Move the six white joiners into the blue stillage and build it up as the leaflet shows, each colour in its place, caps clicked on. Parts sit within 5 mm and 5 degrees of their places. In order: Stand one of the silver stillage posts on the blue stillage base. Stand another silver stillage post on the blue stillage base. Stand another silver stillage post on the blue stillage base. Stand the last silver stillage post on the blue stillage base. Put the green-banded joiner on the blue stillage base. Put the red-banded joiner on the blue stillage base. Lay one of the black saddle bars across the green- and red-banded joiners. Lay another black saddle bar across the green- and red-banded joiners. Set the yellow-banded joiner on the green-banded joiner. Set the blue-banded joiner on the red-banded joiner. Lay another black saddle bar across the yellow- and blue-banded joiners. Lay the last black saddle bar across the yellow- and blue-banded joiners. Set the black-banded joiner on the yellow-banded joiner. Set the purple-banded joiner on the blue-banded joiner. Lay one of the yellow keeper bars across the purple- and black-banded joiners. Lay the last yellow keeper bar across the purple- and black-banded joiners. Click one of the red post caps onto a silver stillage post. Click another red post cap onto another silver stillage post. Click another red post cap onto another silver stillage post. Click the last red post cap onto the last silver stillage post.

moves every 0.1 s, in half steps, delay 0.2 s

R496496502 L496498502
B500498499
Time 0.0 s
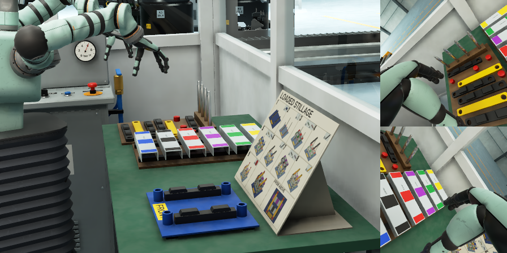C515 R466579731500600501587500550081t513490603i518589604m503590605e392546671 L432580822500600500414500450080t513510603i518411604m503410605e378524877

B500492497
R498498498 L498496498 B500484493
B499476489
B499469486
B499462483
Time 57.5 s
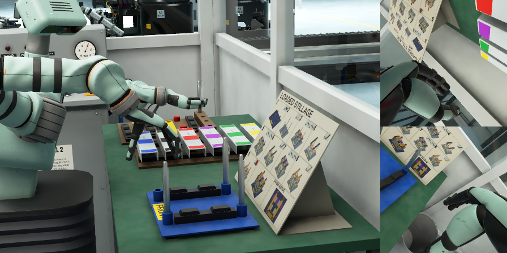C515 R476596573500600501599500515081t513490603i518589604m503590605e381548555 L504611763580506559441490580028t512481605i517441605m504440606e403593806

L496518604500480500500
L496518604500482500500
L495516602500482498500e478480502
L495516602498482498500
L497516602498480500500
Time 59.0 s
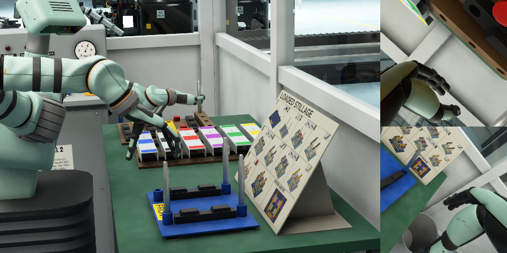C515 R476596573500600500599500515081t513490603i518589604m503590605e381548555 L501626848542505591410492542028t512481605i517441605m504440606e393593807

L497510566500488500500
L497504536500492500500
L499500508
hold
hold
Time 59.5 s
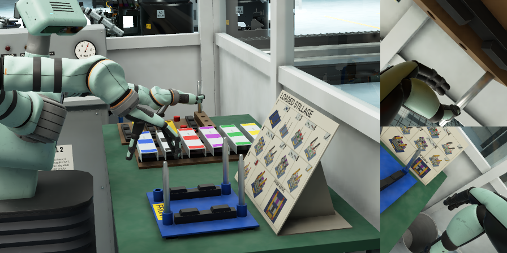C515 R476596573500600500599500515081t513490603i518589604m503590605e381548555 L500630865532506594406493533028t512481605i517441605m504440606e399601805

hold
hold
hold
L500494496
hold
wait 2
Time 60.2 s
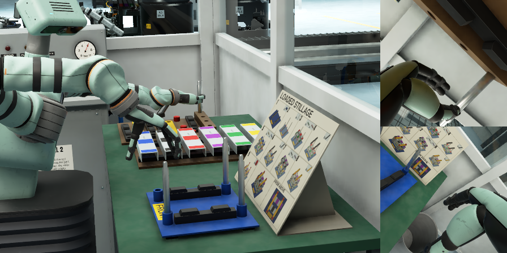C515 R476596573499600500599500515081t513490603i518589604m503590605e381548555 L501630864532506594406493533028t512481605i517441605m504440606e400601805

L507496521502500498500
L513496541
L515496541
L511496535
L505498518
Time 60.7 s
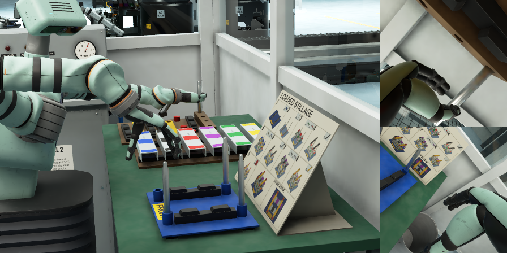C515 R476596573500600500599500515081t513490603i518589604m503590605e381548555 L503629870532505594406493533028t512481605i517441605m504440606e403604804

L498498504
hold
hold
hold
hold
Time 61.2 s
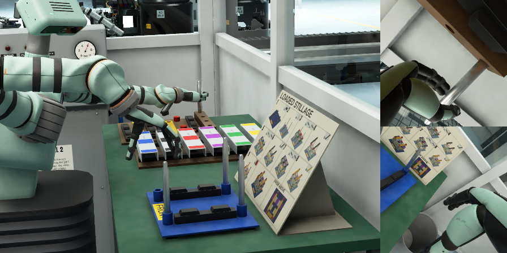C515 R476596573500600500599500515081t513490603i518589604m503590605e381548555 L504629874532505594406493533028t512481605i517441605m504440606e408607802

Lt500492500i500504501m500506500
L500494498
Li500505500m500506500
Lt500494500i500507500m499506500
Lt500494500i500507500m499506500
Lt500499499i500506499m500501499
Lt501494498i500503499m500502499
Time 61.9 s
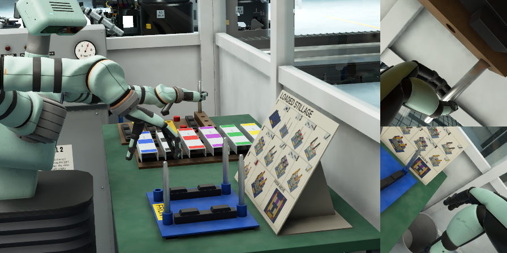C515 R476596573500600500599500515081t513490603i518589604m503590605e381548555 L505629874532505594406493533014t513474605i517446606m504447606e408607802

Lt501489496i500504497m500502498
L498482498i500504498
L498458498i500505498m500503499
L498440498t500491498i500506499
L498432496m501504499
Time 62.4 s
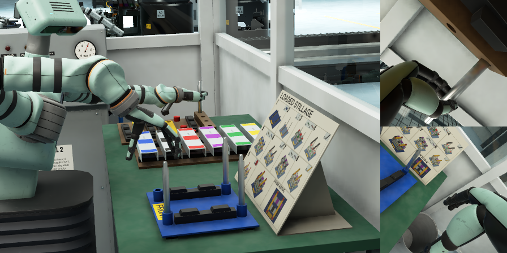C515 R476596573499600500599500515081t513490603i518589604m503590605e381548555 L505627874532505594406493533011t513472604i518448605m503448605e407603803

L496438476500502500500
L494452441500504500500
L494468415500504500500
L495478401498504500500e470448504
L496484395500506500500
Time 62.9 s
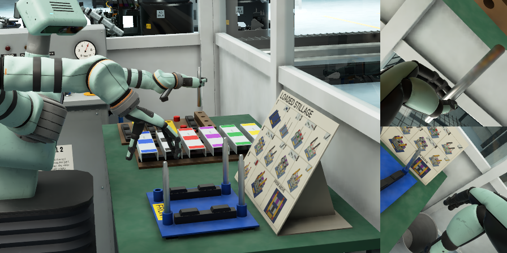C515 R476596573499600500599500515081t513490603i518589604m503590605e381548555 L504613868534505594406493534011t513472605i518448606m504448606e402590806

L496486393500506500500
L496486393500506500500
L496484393500506500500
L496484393500508500500
L496484393
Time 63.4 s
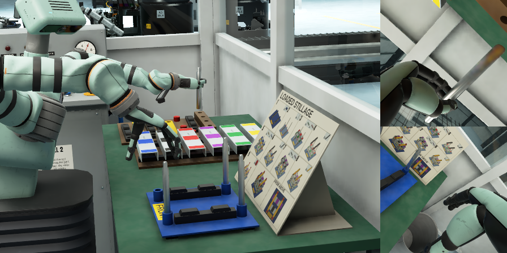C515 R476596573499600500599501515081t513490603i518589604m503590605e381547554 L503609837538505592408493538011t513472605i518448606m504448606e395579807

L496482395500506498500
L498482396500508498500
L498484394500506498500e524514500
L496484393500506498500
L496484393500506500500
